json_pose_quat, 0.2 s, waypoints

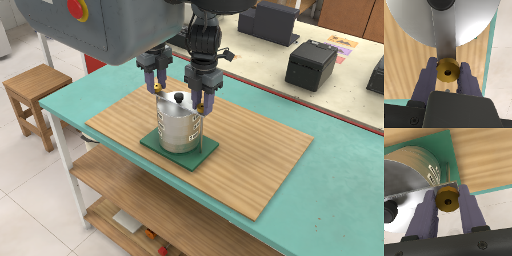R 231 -82 205, 0 0 -100, -5 -100 0, 30. L 229 89 205, 0 0 -100, -97 23 0, 30. Base. Camera -421 -533 791, 61 46 -64, 61 -80 1
{"right": {"position": [0.231, -0.082, 0.205], "rotation": [0.001, 1.000, -0.024, -0.001], "gripper": 0.030}, "left": {"position": [0.229, 0.089, 0.205], "rotation": [0.000, -0.622, 0.783, 0.000], "gripper": 0.030}, "base": [0.000, 0.000, 0.000]}

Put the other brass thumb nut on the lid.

{"right": {"position": [0.231, -0.082, 0.203], "rotation": [0.000, 0.913, -0.408, -0.001], "gripper": 0.000}, "left": {"position": [0.230, 0.088, 0.203], "rotation": [0.000, -0.256, 0.967, 0.000], "gripper": 0.000}}
